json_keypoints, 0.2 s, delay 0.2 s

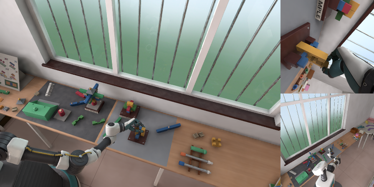R 279 -834 121, -34 -90 -27, 94 -35 0, 9, tips 16 30 124, 16 63 125, 6 45 63, -10 43 56, -22 42 51. Base. Camera -316 -753 1228, 64 -5 -77, -4 -100 4
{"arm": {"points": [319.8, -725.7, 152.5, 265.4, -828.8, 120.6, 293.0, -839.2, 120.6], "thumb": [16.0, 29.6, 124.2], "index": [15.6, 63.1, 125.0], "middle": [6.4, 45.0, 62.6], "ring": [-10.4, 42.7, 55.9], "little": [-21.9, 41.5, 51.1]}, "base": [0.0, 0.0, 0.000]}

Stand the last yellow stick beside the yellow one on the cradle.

{"arm": {"points": [320.1, -720.1, 130.0, 271.6, -826.6, 101.8, 290.5, -833.2, 101.3], "thumb": [16.2, 42.0, 120.9], "index": [17.2, 52.3, 121.6], "middle": [6.3, 45.2, 63.1], "ring": [-10.6, 42.9, 55.5], "little": [-21.1, 40.8, 51.0]}, "base": [-0.1, 0.0, 0.000]}
